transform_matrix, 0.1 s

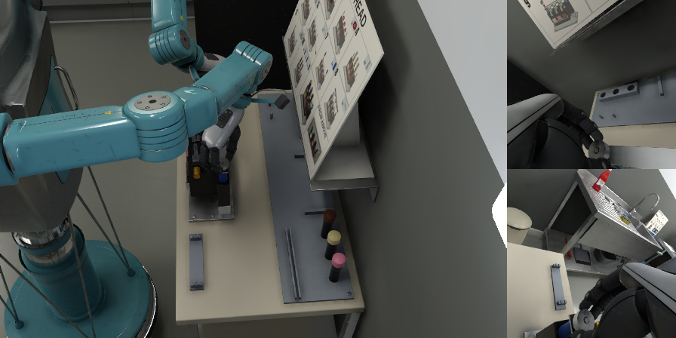R 466 -81 179, 0 0 -100, -72 -69 0, 23, tips 15 25 125, 24 63 126, 6 63 126. L 469 124 179, 1 0 -100, -77 -64 0, 22, tips 15 -28 125, 24 -65 126, 7 -65 126. Base. Camera 447 -846 1075, 7 64 -77, 100 -9 2
right matrix: 0.691 -0.723 -0.003 0.466 -0.723 -0.691 0.003 -0.081 -0.004 0.000 -1.000 0.179; gripper: 0.023; thumb: 0.015 0.025 0.125; index: 0.024 0.063 0.126; middle: 0.006 0.063 0.126
left matrix: 0.638 -0.770 0.007 0.469 -0.770 -0.638 -0.001 0.124 0.005 -0.005 -1.000 0.179; gripper: 0.022; thumb: 0.015 -0.028 0.125; index: 0.024 -0.065 0.126; middle: 0.007 -0.065 0.126
base: 0.000 0.000 0.000

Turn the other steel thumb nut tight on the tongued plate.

right matrix: 0.690 -0.723 -0.002 0.467 -0.723 -0.690 0.004 -0.080 -0.004 -0.001 -1.000 0.179; gripper: 0.006; thumb: 0.016 0.039 0.122; index: 0.023 0.058 0.124; middle: 0.006 0.057 0.123
left matrix: 0.637 -0.771 0.006 0.468 -0.771 -0.637 -0.001 0.124 0.004 -0.004 -1.000 0.179; gripper: 0.004; thumb: 0.017 -0.053 0.116; index: 0.022 -0.052 0.122; middle: 0.006 -0.054 0.121
